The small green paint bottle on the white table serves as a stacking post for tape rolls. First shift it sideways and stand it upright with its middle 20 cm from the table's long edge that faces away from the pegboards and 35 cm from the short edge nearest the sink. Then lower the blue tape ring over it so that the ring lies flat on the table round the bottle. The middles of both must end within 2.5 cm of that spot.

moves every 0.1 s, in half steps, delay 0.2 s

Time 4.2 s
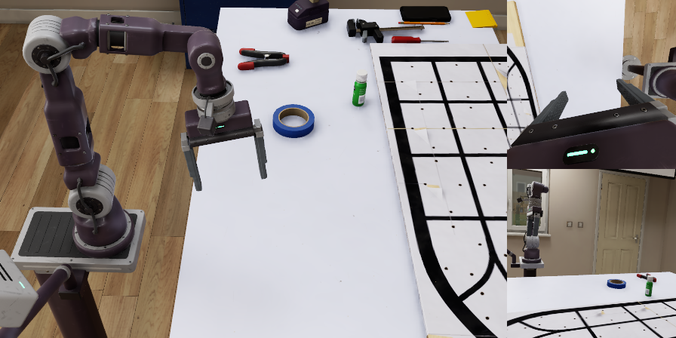C545 R487703445512599491402511486110e417635455

hold
R508502512
R518506531498498499500
R535510557498492496500
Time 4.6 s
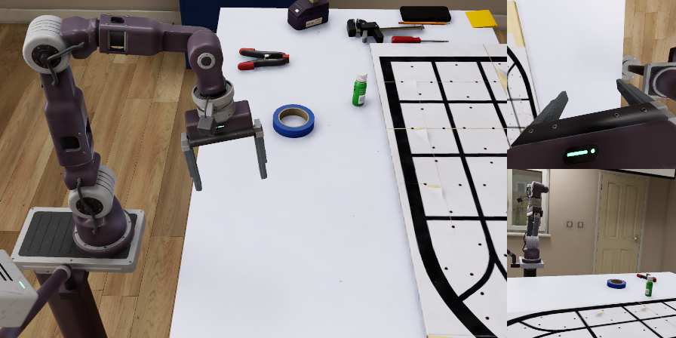C545 R487703445512599491402511486110e417635455

R549514580497484492495
R557514590493476486500
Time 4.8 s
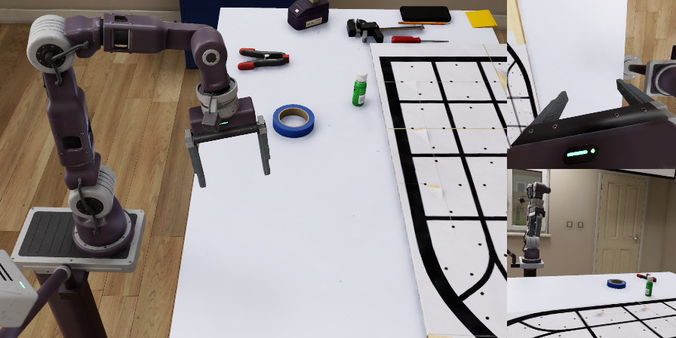C545 R489704449513599490402511485110e418635456

R557514587492468482500
R553514582492464479500
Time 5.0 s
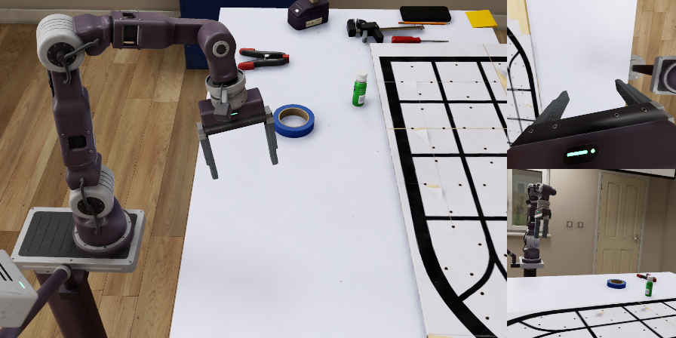C545 R496706460518598489404515476105e423635457

R550514579492464479495
R549514575492464479500
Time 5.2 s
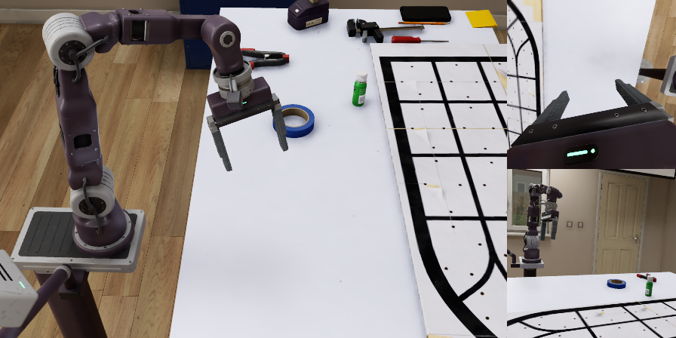C545 R500707466524596488407519467105e424635458

R550512576492464479500
R550512576492462479500
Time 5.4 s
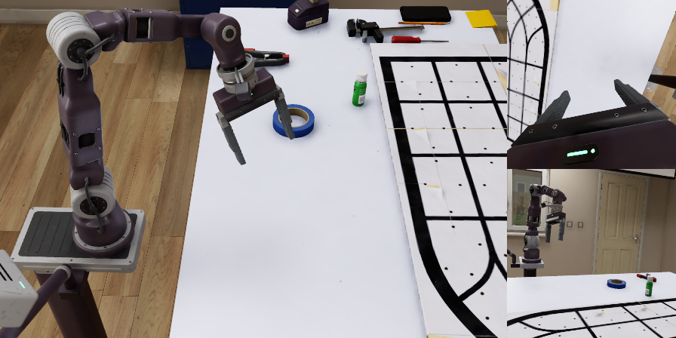C545 R505708473531594488413523456100e426635459

R549514575492462479496
R547516576492464479500
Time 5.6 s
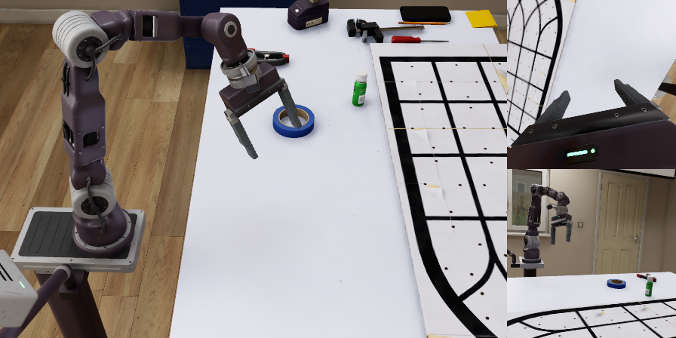C545 R510709481539591489421527445100e428636460

R549514578493464478497
R547514576492464479500
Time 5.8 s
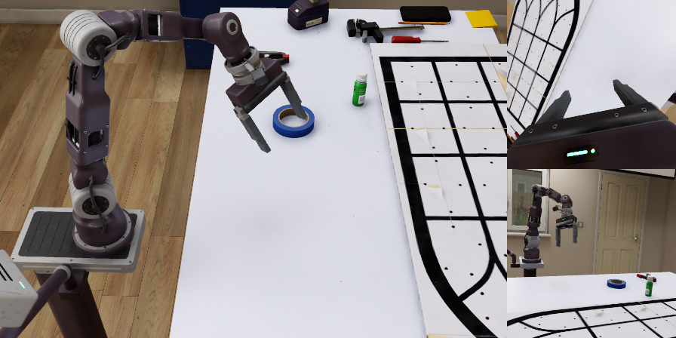C545 R515711488546588492431530434096e431636462

R549514578492462479500
R546514578492462479500
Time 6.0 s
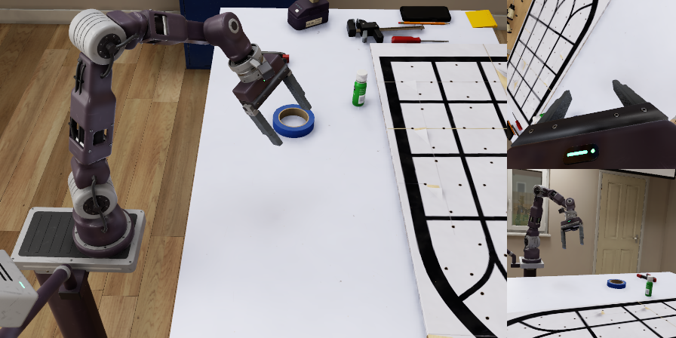C545 R520712496553585495442532426093e434637464

R546516578492462479495
R546516578492464479500
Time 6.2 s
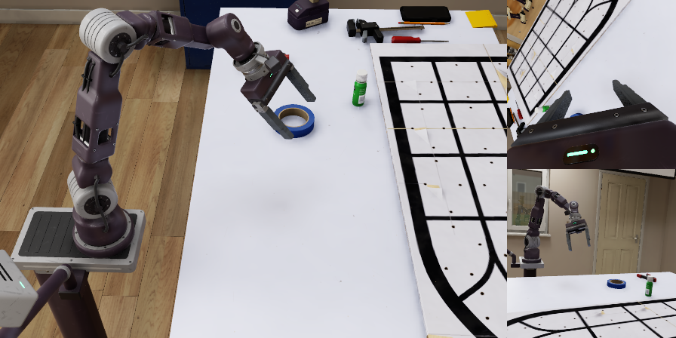C545 R524714504559581499454533418093e438638466

R547516576492464479500
R548516579490462478500
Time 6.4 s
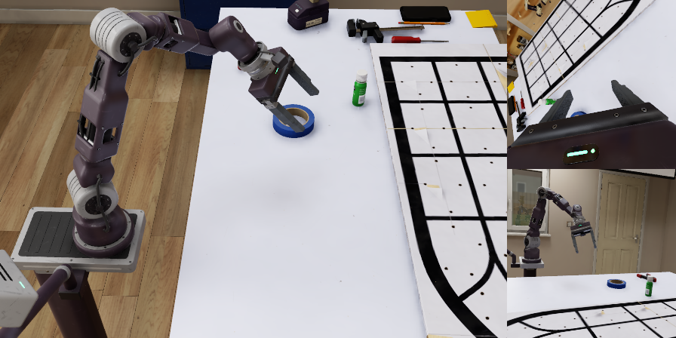C545 R529715511564577504466533412088e441640469

R546516578490462478496
R545516579492464479500
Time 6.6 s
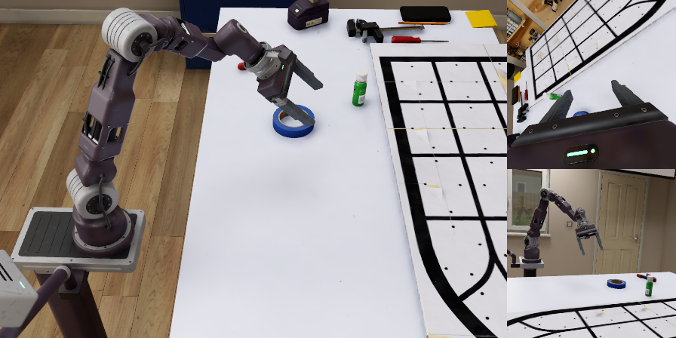C545 R535718521569572511483531406088e447643474

R543518578492464479497
R543518578492462479500
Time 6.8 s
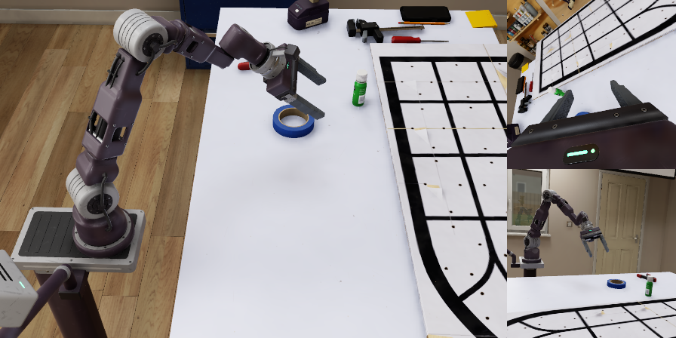C545 R538719527571568516494529404084e449644476

R545518576492462479500
R545518576492462479500
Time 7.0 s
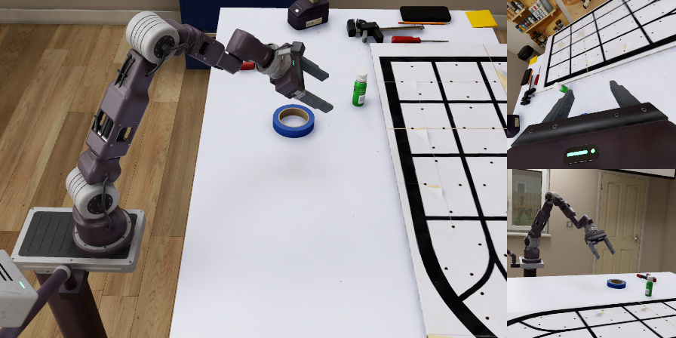C545 R542721535573564523507526404081e454647479

R545518579492464479495
R543520578492464479500
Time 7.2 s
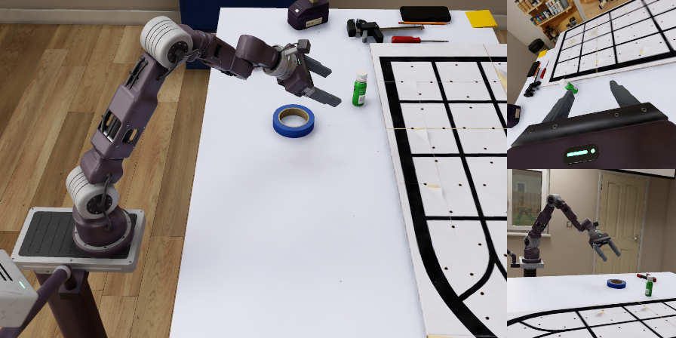C545 R546723543574560530521522405081e459651480

R543520578492462479500
R546522578492462479500
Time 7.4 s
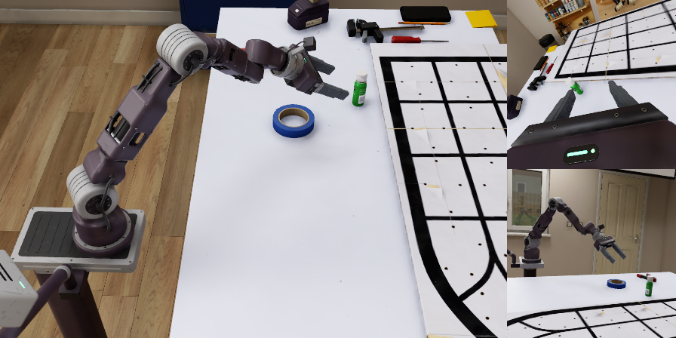C545 R551725551574556537534517407076e466655482

R548524585492464479500
R548526585493470481500
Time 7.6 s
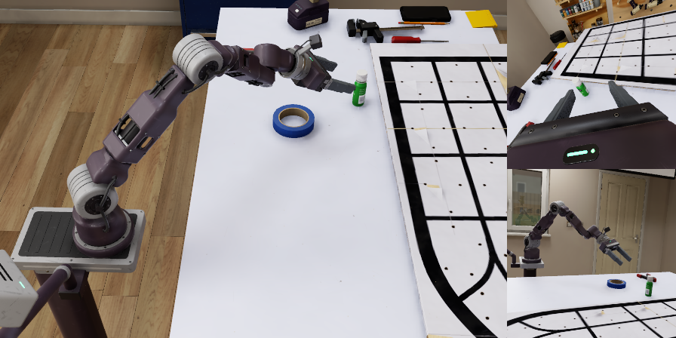C545 R555727559572553545546511412076e472661483

R548528585495476485497
R543524570498486490497
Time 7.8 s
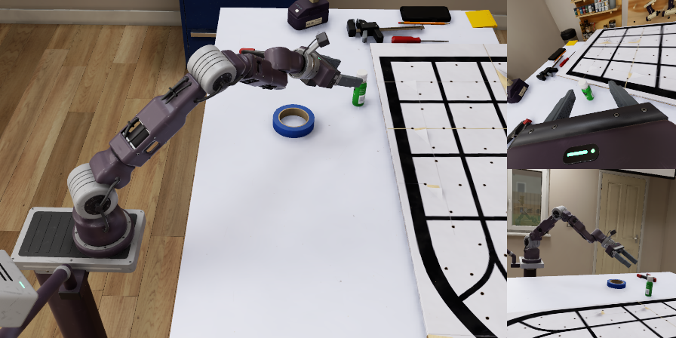C545 R560731569569549553559504419076e480673487

R532518552500492494497
R519508530500496497497
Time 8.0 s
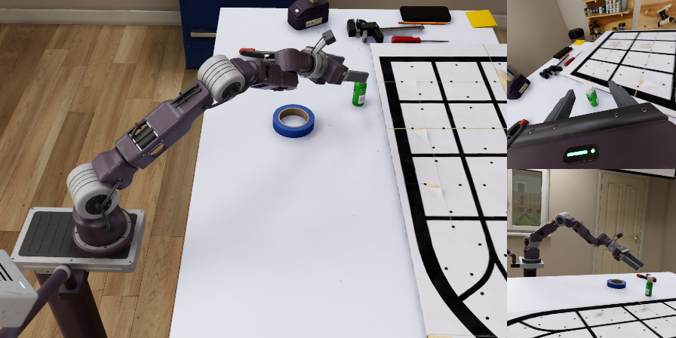C545 R565733577568548556563501423076e483681492

R508502512
R503500503
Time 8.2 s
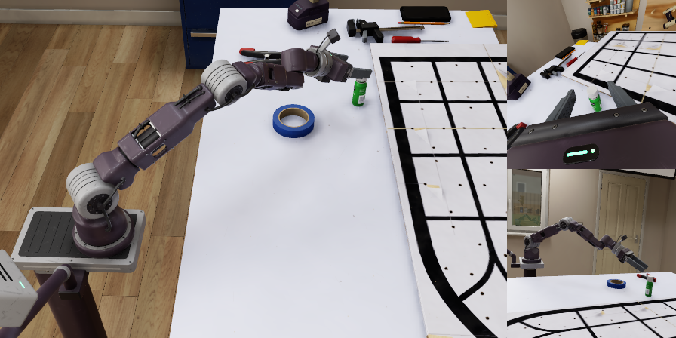C545 R567735580567547557565500424073e483685496

hold
hold
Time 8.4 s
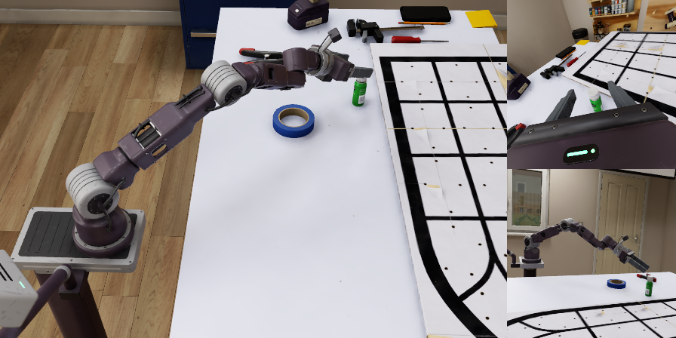C545 R567735581567547557565500424073e483685496

hold
hold
R505520504
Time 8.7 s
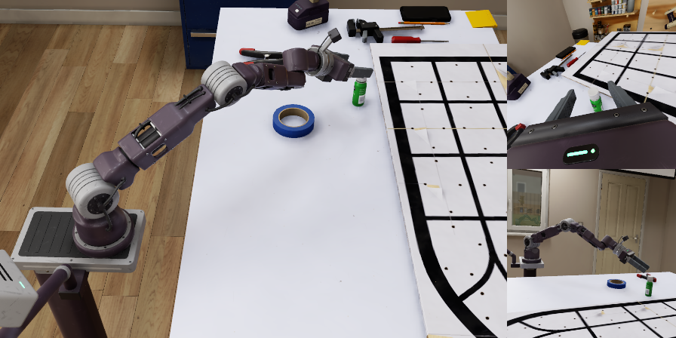C545 R567735581567547557565500424073e483686496

R509542508
R515568513
R520584517
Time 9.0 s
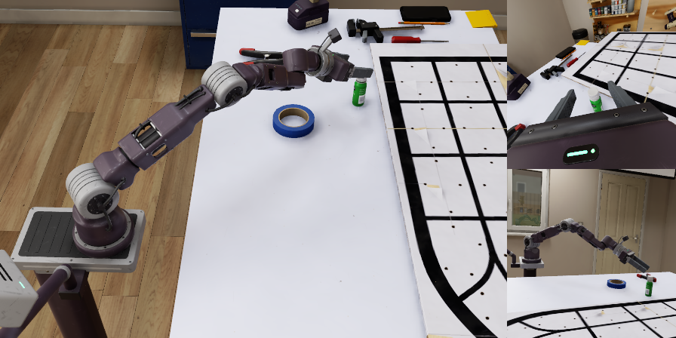C545 R567736581567547557565500424073e483687496

R521580518
R521566518
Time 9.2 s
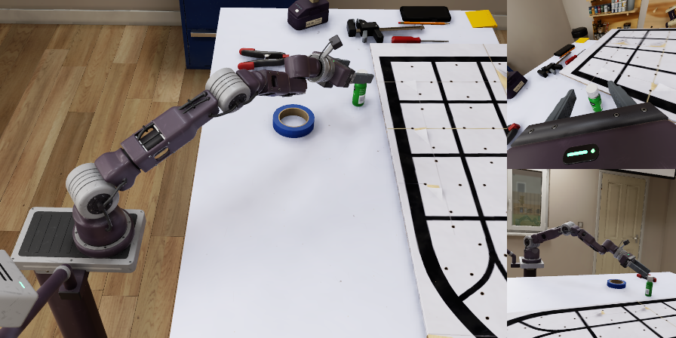C545 R569742582567547557565500424073e485692498

R519546514
R514530512
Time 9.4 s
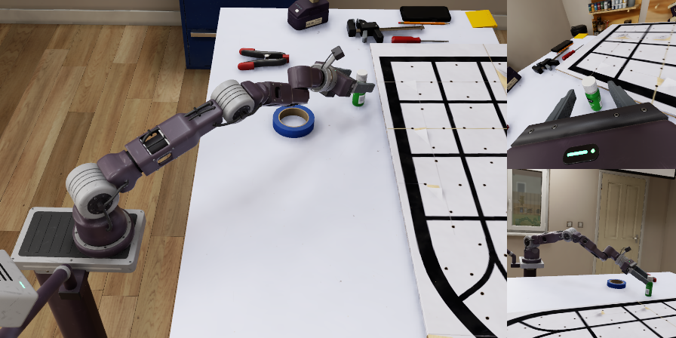C545 R571751584567547557565500424073e487701500

R506514508
hold
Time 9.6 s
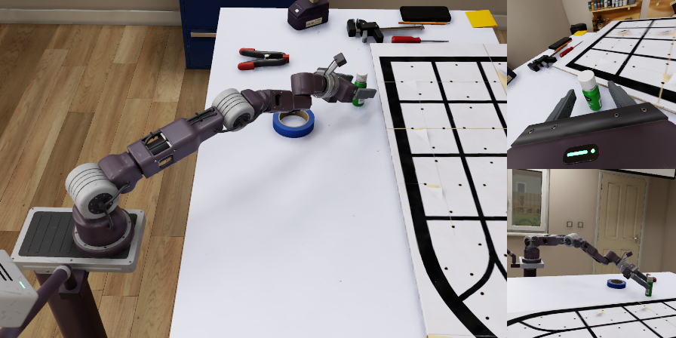C545 R573756585567547557565500424073e486709503

hold
hold
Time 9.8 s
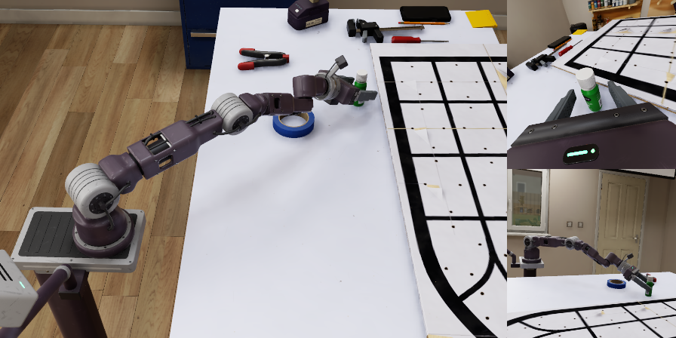C545 R574758587567547557565500424073e485712504

R500500500500500500460
R500500500500500500460
R500500500500500500460
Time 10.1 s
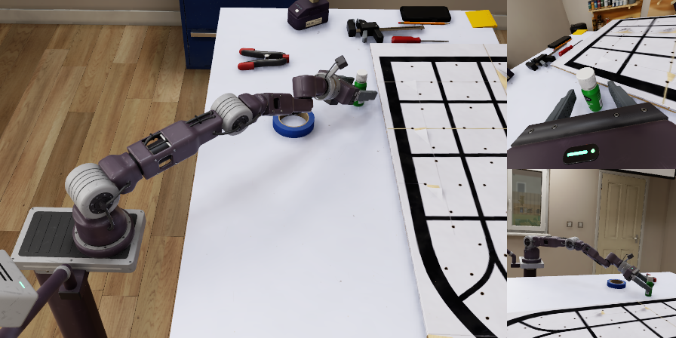C545 R574758587567547557565500424073e485712504

hold
R500500500500500500474
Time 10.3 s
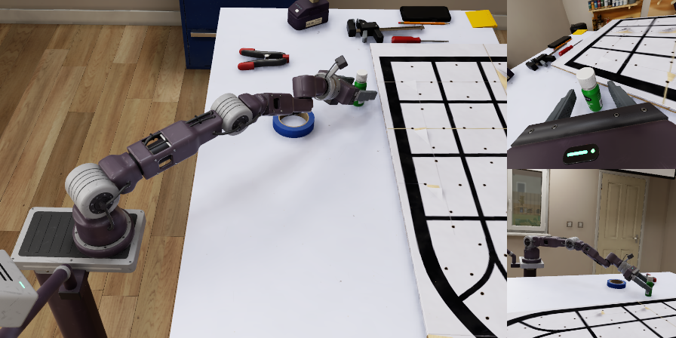C545 R574758587567547557565500424051e485712504

hold
hold
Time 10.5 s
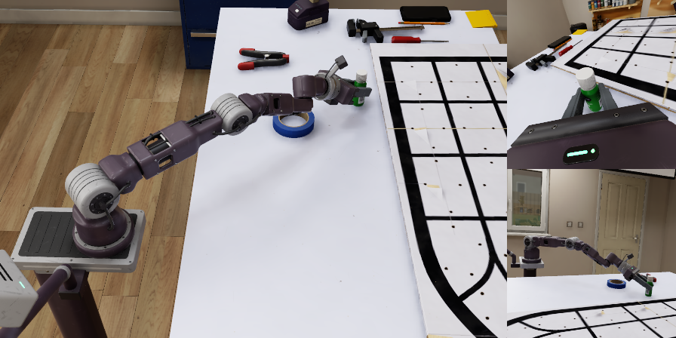C545 R574758587567547557565500424033e485712504

hold
hold
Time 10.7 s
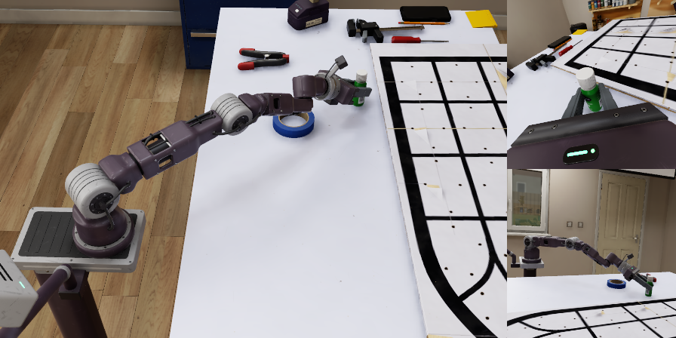C545 R574758587567547557565500424033e485712504

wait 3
R498478493500502500500
R494458479
R482446447500508500500
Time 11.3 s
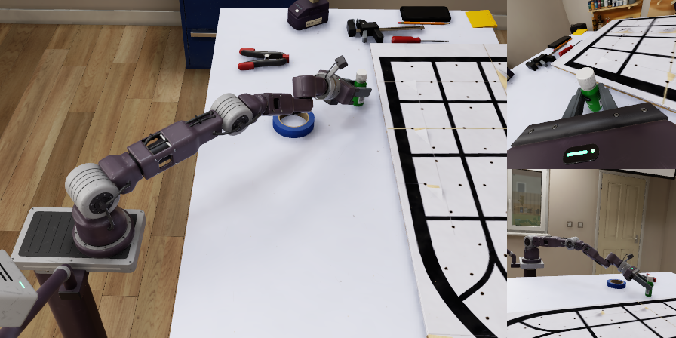C545 R574758587567547557565500424032e485712504

R469446420500514500500
R457454404500524500500
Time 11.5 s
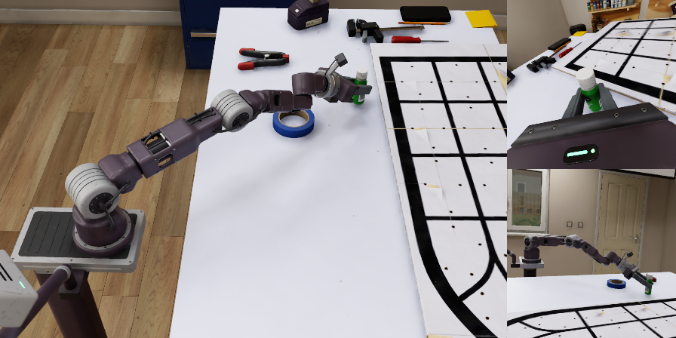C545 R573753584568547556563500423032e487702499

R458470394499532502500e473392461
R460484391499540502500
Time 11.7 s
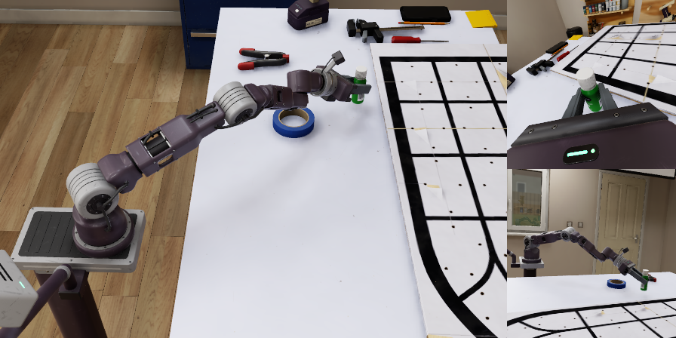C545 R570747575572546552559500419032e488690491

R466492390499544502500
R465498395499544502500
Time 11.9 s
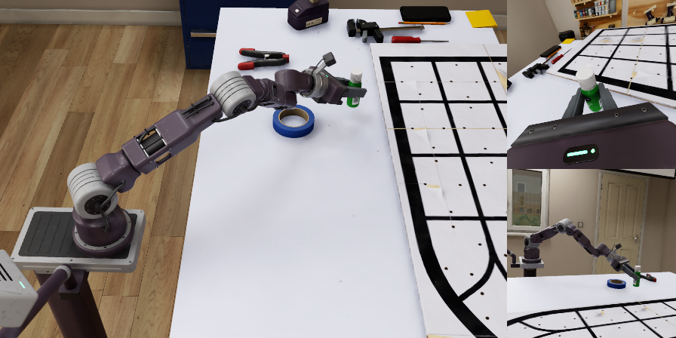C545 R566745567576546546552500415032e486685489

R466500393499544502500
R463500393499544502500
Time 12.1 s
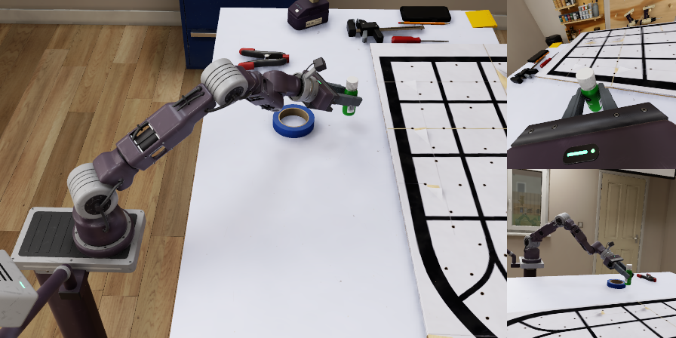C545 R561744554583546532536500407032e481674488

R462500392499546502500
R462502392499546502500
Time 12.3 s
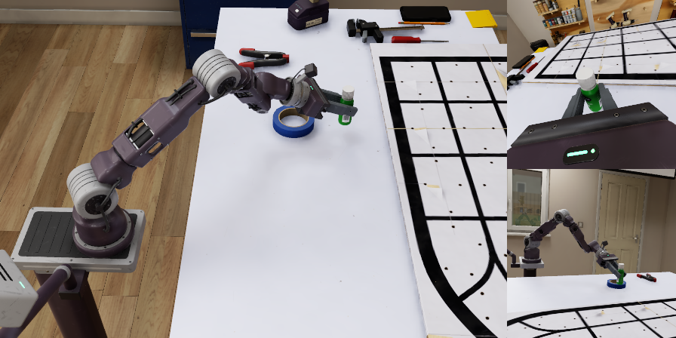C545 R559744546585547523526501403032e479672488

R461502393497546500500
R460502391498546499500
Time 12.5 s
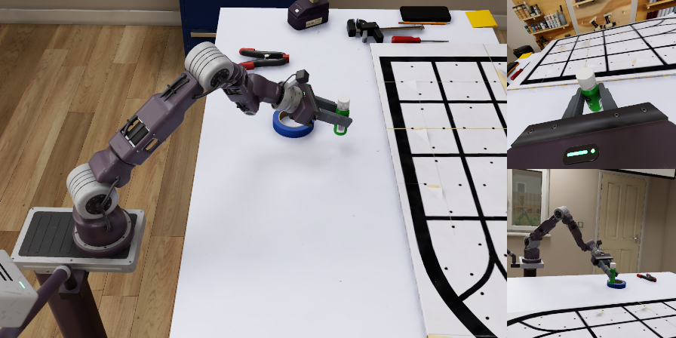C545 R554744533588547507508501400032e475667488

R459500392500544500500
R459500392499544502500
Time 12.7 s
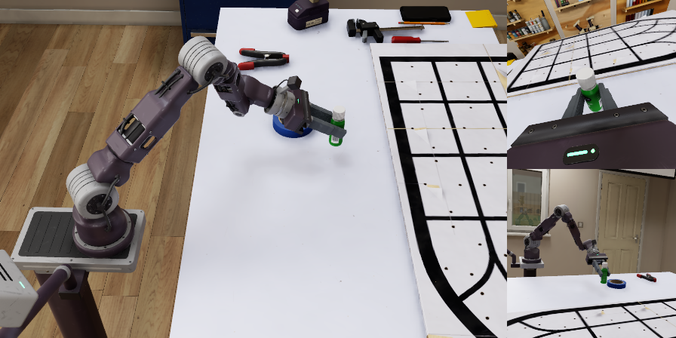C545 R550744523588547494493500400032e472665489

R458500394499546502500
R456502392499546502500
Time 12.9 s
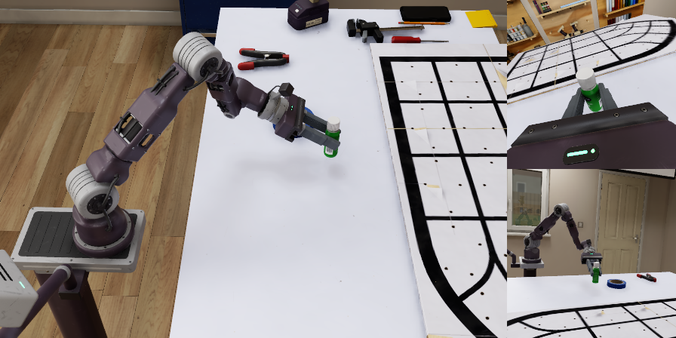C545 R546744512586547482479501402032e470663489

R455502394500546500500
R455502394499546502500e498494493
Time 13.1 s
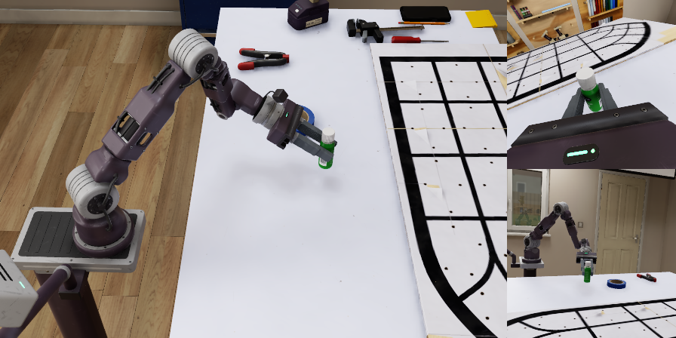C545 R543744505584547472468501405032e469662489

R455500397497546500500
R454500395497544500500
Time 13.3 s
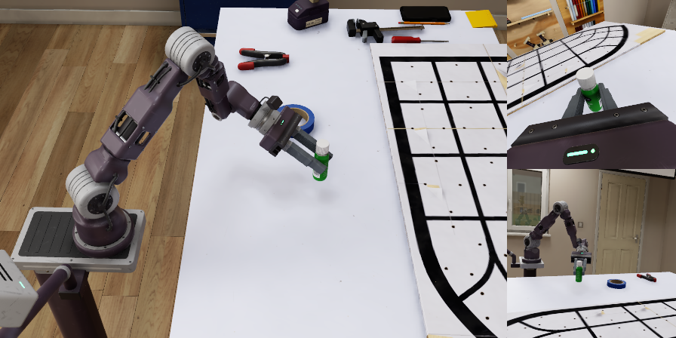C545 R538744494579547460454501411032e468661488

R454500395500544500500
R452502394500546500500
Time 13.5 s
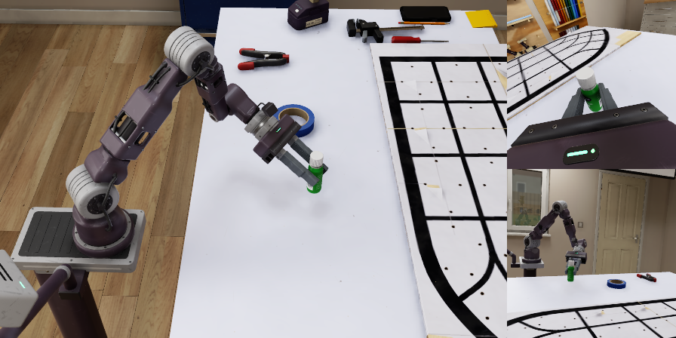C545 R534744484572547449442500419032e468660487

R451502395500546500500
R451502398500544500500
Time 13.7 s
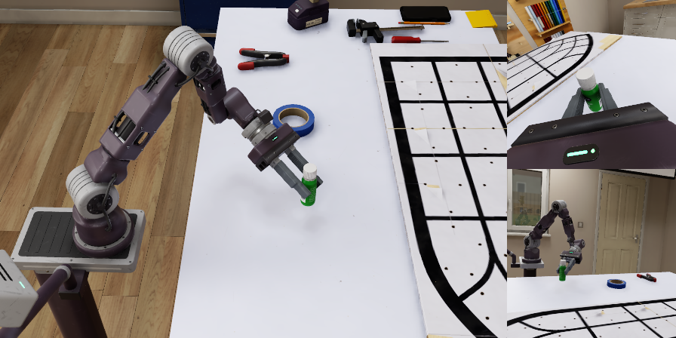C545 R528744471561547437428501431032e468659485

R451502398499544502500
R448508393499544502500
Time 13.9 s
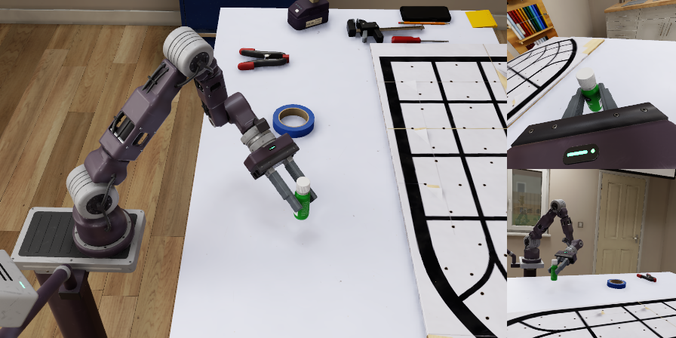C545 R524744464554547430421501439032e468658484

R448512390500540500500
R451520395500530500500
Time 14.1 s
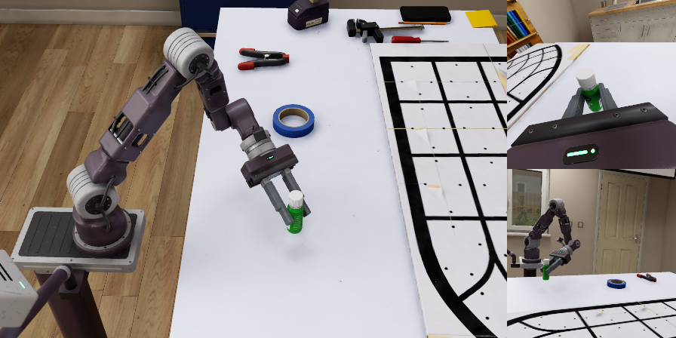C545 R520744454543547423413500451032e469658482

R457528412500520500500
R469532438
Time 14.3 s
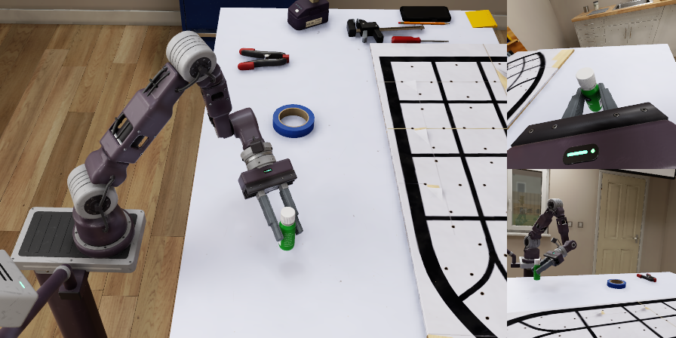C545 R515745443532547418407500464032e470658479

R482530466
R493520486
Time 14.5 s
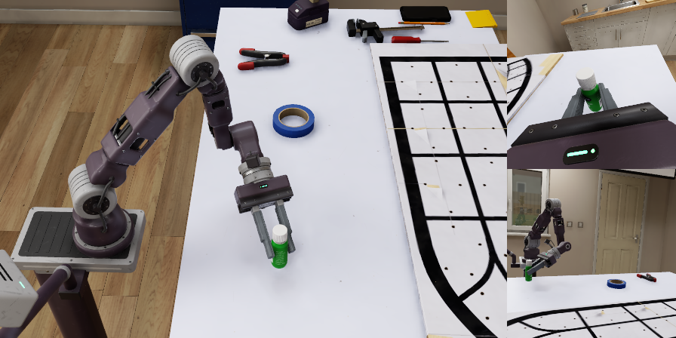C545 R510748433526547416405500470032e472658476

hold
hold
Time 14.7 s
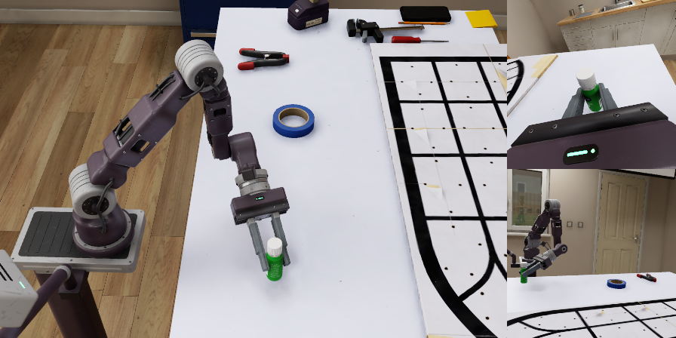C545 R508752429525547415404500472032e475660474

hold
R500512497
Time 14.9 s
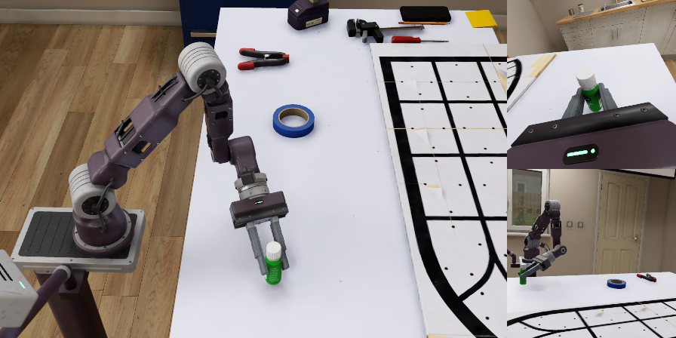C545 R508752429525547415404500472032e475660474

R501524493
R501530493
